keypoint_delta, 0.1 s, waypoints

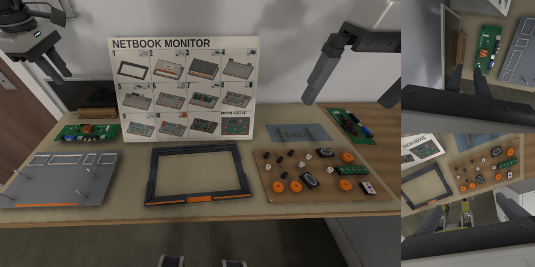R 231 142 210, 0 100 0, 100 0 -7, 110. L -379 211 412, 1 99 14, -6 14 -99, 24. Base. Head 4 47. Camera 1254, 0 73 68, 100 0 0

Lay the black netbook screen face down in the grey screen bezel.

R501500500 L485515533501501501496500501 B500500500 E499500
